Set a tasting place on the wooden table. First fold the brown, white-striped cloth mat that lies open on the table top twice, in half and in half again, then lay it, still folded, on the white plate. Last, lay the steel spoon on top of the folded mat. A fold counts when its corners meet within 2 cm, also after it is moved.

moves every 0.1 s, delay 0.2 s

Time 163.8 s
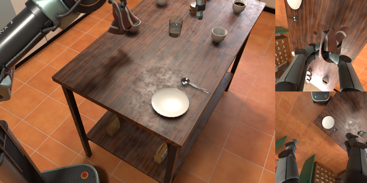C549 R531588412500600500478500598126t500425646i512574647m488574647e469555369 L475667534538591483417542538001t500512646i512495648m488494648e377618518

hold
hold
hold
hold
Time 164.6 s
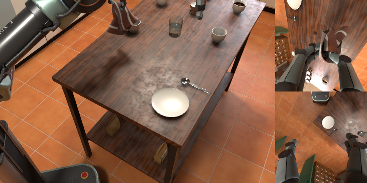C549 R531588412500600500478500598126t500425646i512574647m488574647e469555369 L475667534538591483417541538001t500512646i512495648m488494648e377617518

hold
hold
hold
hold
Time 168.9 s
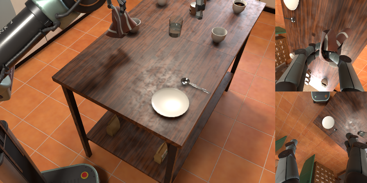C549 R531588412500600500478500598126t500425646i512574647m488574647e469555369 L473673530536592484416539538001t500512646i512495648m488494648e376620516

L492515474501496502500
L494514474501495501500
L496514474500494500500
L499512475500492498500
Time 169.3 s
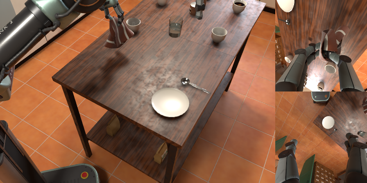C549 R531587412500600500478500598126t500425646i512574647m488574647e469555369 L471681521533593487413536534001t500512646i512495648m488494648e372623515

L501511478499491497500
L502508481499491496500
L504507482499491495500
L504506482499491495500
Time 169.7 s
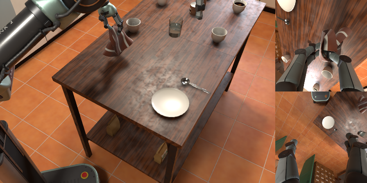C549 R531588412500600500478500598126t500425646i512574647m488574647e469555369 L471688510537592491410538523001t500512646i512495648m488494648e369630510

L505506483499491495500
L505506484500491496500
L505506484500491496500
L505505485500491496500
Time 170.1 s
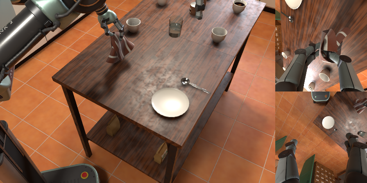C549 R531588412500600500478500598126t500425646i512574647m488574647e469555369 L473691504544590495411545511001t500512646i512495648m488494648e367637505

L506505485500491496500
L506505486500491496500
L507504486501491496500
L507504487501490497500
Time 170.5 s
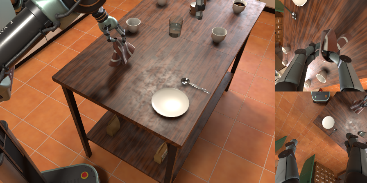C549 R531588412500600500478500598126t500425646i512574647m488574647e469555369 L475693499549587500413549500001t500512646i512495648m488494648e367644498

L507504487501490497500
L507504487501491497500
L507503487501491497500
L507503488501490497500
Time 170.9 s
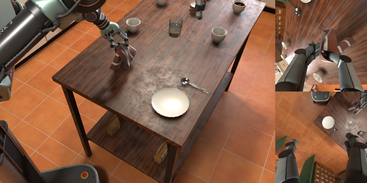C549 R531588412500600500478500598126t500425646i512574647m488574647e469555369 L479696494552585508416553489001t500512646i512495648m488494648e369654487

L508503488501490497500
L508504487501490497500
L507504487501490497500
L507504487500491497500
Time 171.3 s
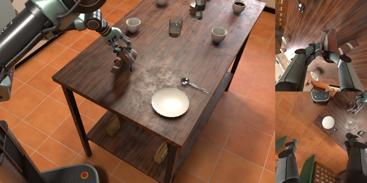C549 R531588412500600500478500598126t500425646i512574647m488574647e469555369 L482697489554582516420557478001t500512646i512495648m488494648e372662473

L506503489500492497500
L505503491501493498500
L503501494501495499500
hold
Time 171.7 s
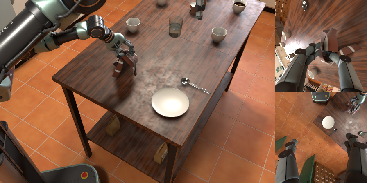C549 R531588411500600500478500598126t500425646i512574647m488574647e469555369 L486699485555580524426560468001t500512646i512495648m488494648e376666459

hold
L499499499
hold
hold
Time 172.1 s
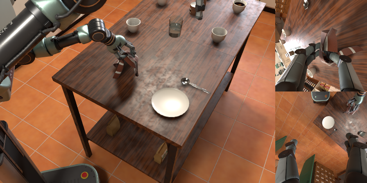C549 R531588411500600500478500598126t500425646i512574647m488574647e469555369 L487700484554580527428561466001t500512646i512495648m488494648e377667455

hold
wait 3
L500493503496500499500
L502487508492500499500
L505481513489500498500
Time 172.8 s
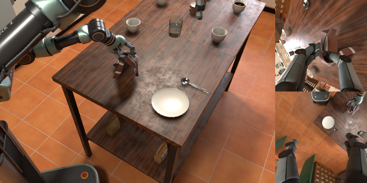C549 R531588411500600500478500598126t500425646i512574647m488574647e469555369 L487700484554580527428561466001t500512646i512495648m488494648e377667455

L506479516486500498500
L506477517485500499500
L505476517485500499500
L505476516485500499500
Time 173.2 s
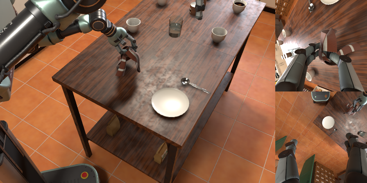C549 R531588411500600500478500598126t500425646i512574647m488574647e469555369 L489694488556581515430557457001t500512646i512495648m488494648e378663471

L506477516485500498500
L506479517485500498500
L506481519486500498500
L506484521486500499500
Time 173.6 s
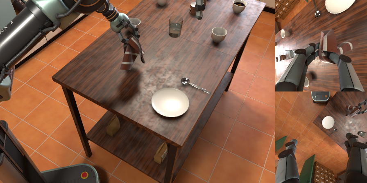C549 R531588412500600500478500598126t500425646i512574647m488574647e469555369 L492685495557582497430547446001t500512646i512495648m488494648e380652491

L506486522486500499500
L506487523486500498500
L506489523487500498500
L505489524487500498500
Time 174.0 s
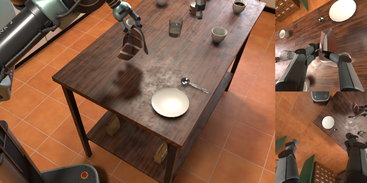C549 R531588412500600500478500598126t500425646i512574647m488574647e469555369 L495678504559579481431536437001t500512646i512495648m488494648e382643502

L505489523487500498500
L506489524487499498500
L506490524487499499500
L506490524487500499500
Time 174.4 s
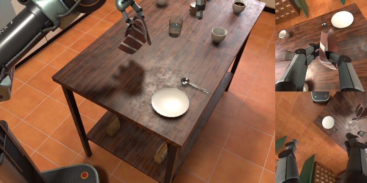C549 R531587412500600500478500598126t500425646i512574647m488574647e469555369 L498673516561571465432524430001t500512646i512495648m488494648e389637506

L506490523487500499500
L505491519489500499500
L503493513492499499500
L501495506
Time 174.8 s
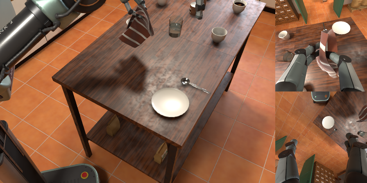C549 R531587412500600500478500598126t500425646i512574647m488574647e469554369 L500670525562563453433512427001t500512646i512495648m488494648e398635507

L499497501499500500500
hold
hold
hold
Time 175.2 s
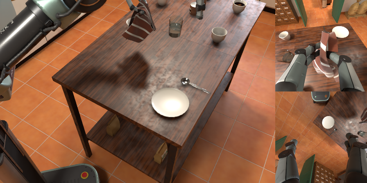C549 R531587412500600500478500598126t500425646i512574647m488574647e468554369 L502668529563559449433507426001t500512646i512495648m488494648e404632507

hold
hold
hold
hold
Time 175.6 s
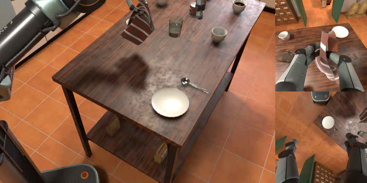C549 R531587412500600500478500598126t500425646i512574647m488574647e468554369 L502668529563559449433507426001t500512646i512495648m488494648e404633507

hold
hold
hold
hold
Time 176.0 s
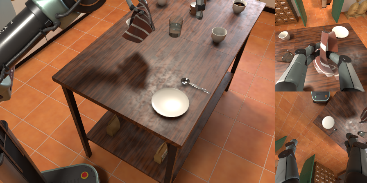C549 R531587412500600500478500598126t500425646i512574647m488574647e468554369 L502668529563559449433507426001t500512646i512495648m488494648e404633507

hold
hold
hold
hold
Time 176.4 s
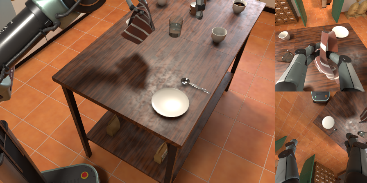C549 R531587412500600500478500598126t500425646i512574647m488574647e468554369 L502668529563559449433507426001t500512646i512495648m488494648e404633507

hold
hold
hold
hold
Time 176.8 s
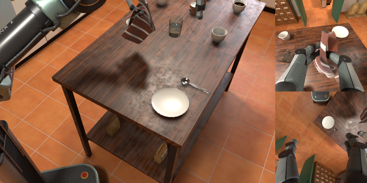C549 R531587412500600500478500598126t500425646i512574647m488574647e468554369 L502668529563559449433507426001t500512646i512495648m488494648e404633507

hold
hold
hold
hold
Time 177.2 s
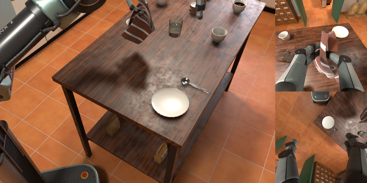C549 R531587412500600500478500598126t500425646i512574647m488574647e468554369 L502668529563559449433507426001t500512646i512495648m488494648e404633507

hold
hold
hold
hold
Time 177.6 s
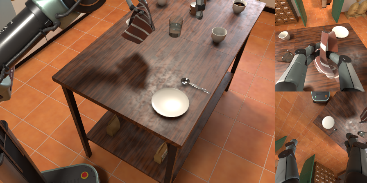C549 R531587412500600500478500598126t500425646i512574647m488574647e468554369 L502668529563559449433507426001t500512646i512495648m488494648e404633507

L498499498
L497505492502500498500
L495512486504500496500
L494517482505500495500
L493517481505500495500
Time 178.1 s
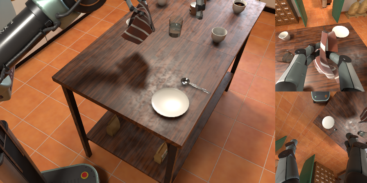C549 R532588412500600500478500598126t500425646i512574647m488574647e468554369 L501670527564559450433509426001t500512646i512495648m488494648e402633506

L493518480506500495500
L494518480506500495500
L494518479506500494500
L493518479507500494500
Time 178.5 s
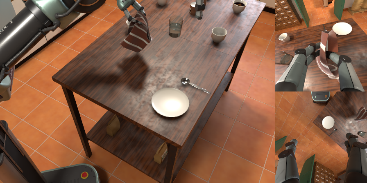C549 R531587412500600500478500598126t500425646i512574647m488574647e468554369 L499678520568558455434520427001t500512646i512495648m488494648e393638505

L492518479508500494500
L492516479507500494500
L492516479507499494500
L492516478508499494500
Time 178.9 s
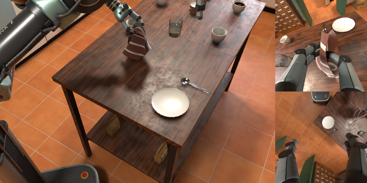C549 R531588412500600500478500598126t500425646i512574647m488574647e469555369 L497686512573556461436533430001t500512646i512495648m488494648e383643502

L491516478508500494500
L491516478508500494500
L490516478508499495500
L489515477508499495500
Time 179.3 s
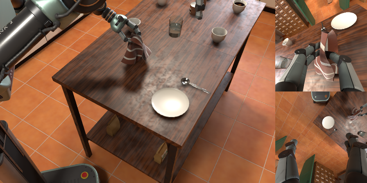C549 R531588412500600500478500598126t500425646i512574647m488574647e469555369 L494693504578554467440546434001t500512646i512495648m488494648e375646498

L487515477508499495500
L486514478508499496500
L486514478507499496500
L485514477507499496500
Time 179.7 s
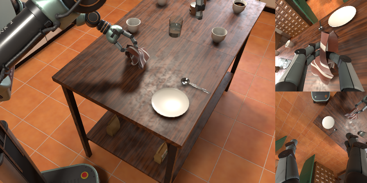C549 R531588412500600500478500598126t500425646i512574647m488574647e469555369 L490700495582552475445557439001t500512646i512494648m488494648e367650492

L485513477507499497500
L485512478507499497500
L486511480507499497500
L488509483506499497500
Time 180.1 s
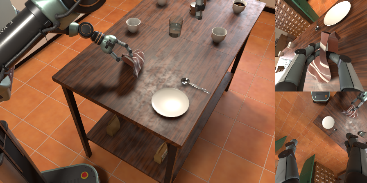C549 R531588412500600500478500598126t500425646i512574647m488574647e469555369 L483707485585549482450567445001t500512646i512494648m488494648e358654481

L493506489
L497502495
hold
hold
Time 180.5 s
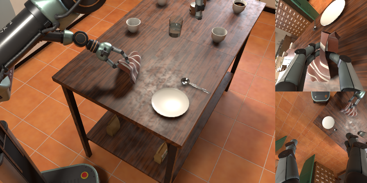C549 R531588411500600500478500598126t500425646i512574647m488574647e469555369 L480710481586548485452571448001t500512646i512494648m488494648e355656476

hold
hold
L500498499
hold
hold
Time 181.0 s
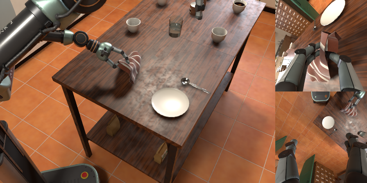C549 R531588412500600500478500598126t500425646i512574647m488574647e469555369 L480710481586548485452571448001t500512646i512494648m488494648e355656476

hold
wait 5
L501494501498497502500
L503489503496495504500
L504484504493492505500
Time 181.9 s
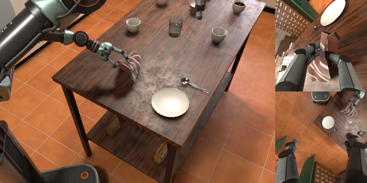C549 R531588412500600500478500598126t500425646i512574647m488574647e469555369 L480710481586548485452571448001t500512646i512494648m488494648e355656476

L505482504492490506500
L505480505491489507500
L505479506491489507500
L505480506491489507500
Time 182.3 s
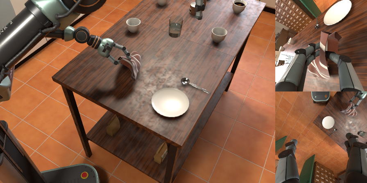C549 R531588412500600500478500598126t500425646i512574647m488574647e469555369 L482705483584553489453562438001t500512646i512494648m488494648e356655479

L506479506491489507500
L505480507491489507500
L505480507491489507500
L505480506491489507500
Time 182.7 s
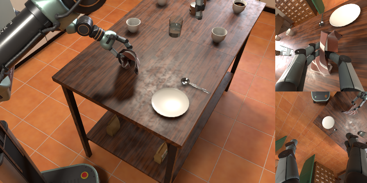C549 R531588412500600500478500598126t500425646i512574647m488574647e469555369 L485696487579561495459547422001t500512646i512494648m488494648e360653485

L505480505491490507500
L506479504491489506500
L506480503491488505500
L505481500492487503500
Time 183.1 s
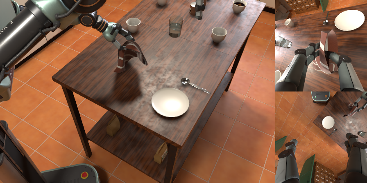C549 R531588412500600500478500598126t500425646i512574647m488574647e469555369 L487689490574568498466534412001t500512646i512494648m488494648e364651489

L504481498494486501500
L504482497495485500500
L504482496495486499500
L504482496495486499500
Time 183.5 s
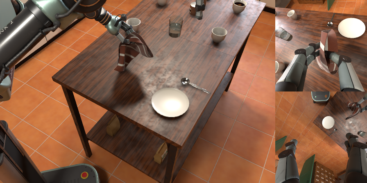C549 R531588412500600500478500598126t500425646i512574647m488574647e469555369 L490682491570571504482522404001t500512646i512494648m488494648e370652490

L504483497495486499500
L505483496495485499500
L504485495495485499500
L503488495495486499500
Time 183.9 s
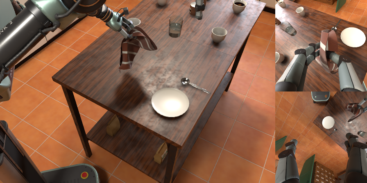C549 R531588412500600500478500598126t500425646i512574647m488574647e469555369 L492674490569571514505514401001t500512646i512494648m488494648e377658482

L502491495496486499500
L501494494497486499500i500516492
L501496493497486499500
L501497493497486499500
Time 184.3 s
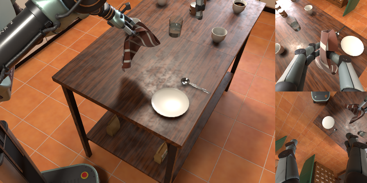C549 R531588412500600500478500598126t500425646i512574647m488574647e469555369 L493670489566572522523508403001t500512646i512494648m488494648e382662475

L500498493498486498500
L500498493498487498500
L500498493497487499500
L501498494497486499500
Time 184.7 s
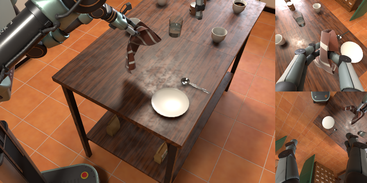C549 R531588412500600500478500598126t500425646i512574647m488574647e469555369 L494669487562572531542503409000t500512646i512494648m488494648e388666461

L501498494498486499500
L501498494498489499500
L500498495498491499500
hold
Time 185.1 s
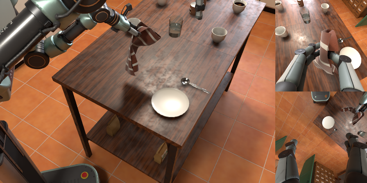C549 R531588412500600500478500598126t500425646i512574647m488574647e468555369 L494669485557572540559499419000t500512646i512494648m488494648e394668447

hold
hold
hold
hold
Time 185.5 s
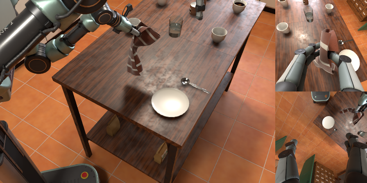C549 R531588411500600500478500598126t500425646i512574647m488574647e468555369 L495669484554572543565497424000t500512646i512494648m488494648e397667442

L499499499
hold
hold
L499499500
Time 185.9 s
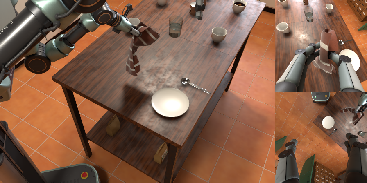C549 R531588412500600500478500598126t500425646i512574647m488574647e468555369 L495669484554572543565497424000t500512646i512494648m488494648e397667442

hold
hold
hold
hold
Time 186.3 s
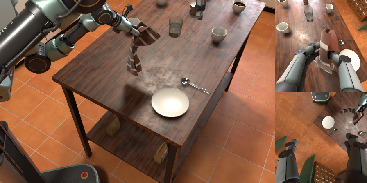C549 R531588411500600500478500598126t500425646i512574647m488574647e468555369 L495669484554572543565497424000t500512646i512494648m488494648e397667442

hold
hold
hold
hold
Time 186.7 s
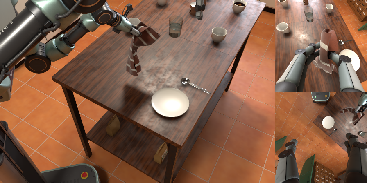C549 R531588411500600500478500598126t500425646i512574647m488574647e468555369 L495669484554572543565497424000t500512646i512494648m488494648e397667442

hold
hold
hold
hold
